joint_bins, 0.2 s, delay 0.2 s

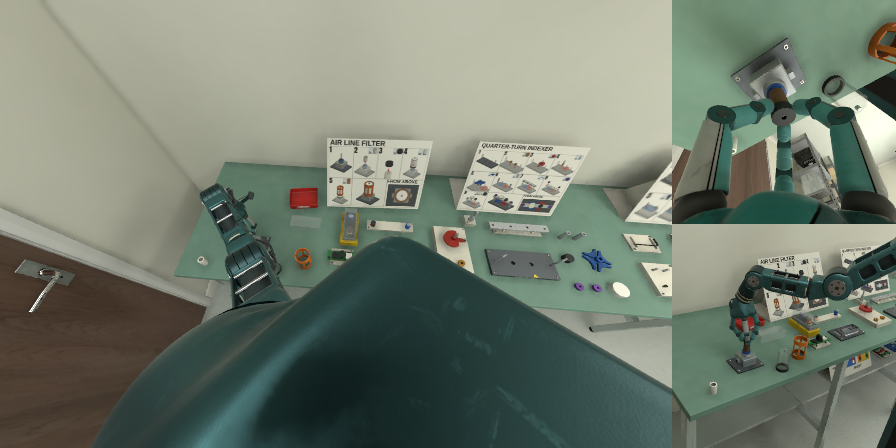R joints 18 41 49 -5 -64 -170, 577 -170 965, -22 11 -97, -86 45 24, 27, tips 0 -23 152, 18 10 153, -18 11 153. Torso joints 840. Base. Camera 70 -53 1718, 29 -40 -87, -81 -59 0

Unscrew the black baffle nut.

125 125 133 95 116 204 57 128 127 128 129 128 128 126 129 128 128 128 128 128
